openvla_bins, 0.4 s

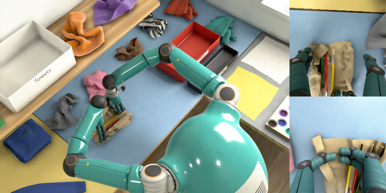R -152 68 1921, 4 57 82, 75 52 -40, 4, tips 0 -11 130, 12 11 131, -12 10 131. L -251 157 1818, -21 55 81, -68 -67 28, 126, tips 0 75 145, 12 -74 146, -12 -74 146. Base. Camera 1614, -4 -57 -82

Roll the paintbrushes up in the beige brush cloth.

128 128 128 128 128 128 8 128 128 128 128 128 128 128 129 127 125 126 130 128 128 128 255 128 128 128 128 128 128 128 128 128 128 128 128
